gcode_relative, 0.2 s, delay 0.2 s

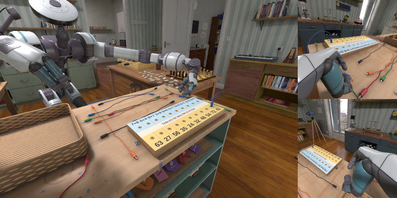R 762 -307 243, 0 48 -88, 100 -1 0, 11, tips 24 36 133, 26 81 135, 8 54 93. L 879 351 23, -41 -49 -77, -78 63 2, 11, tips 24 -36 134, 26 -81 135, 9 -54 93. Camera 1193 -467 372, -53 74 -41, 82 58 -2

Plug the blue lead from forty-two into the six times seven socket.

T1 G91 G1 X0.1 Y0.0 Z0.0 A0.0 B0.0 C0.0 S10.9
T2 G91 G1 X-0.3 Y0.1 Z-0.7 A0.0 B0.0 C0.0 S11.3
